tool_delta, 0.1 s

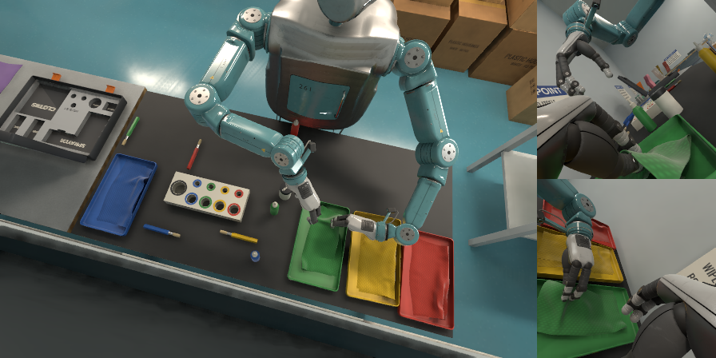R 124 815 251, 0 100 0, 51 0 -86, 65, tips 15 7 125, 21 87 125, 4 87 125. L 247 951 230, -60 79 15, 78 62 -13, 0, tips 14 -38 125, 21 -51 126, 4 -49 126. Base. Camera 1003, 1 92 38, 100 -2 0

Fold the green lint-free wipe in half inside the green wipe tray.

R500500500500500500501t500500500i500500500m500500500 L497507509500500500500t502480492i499512495m501508496 B500500500
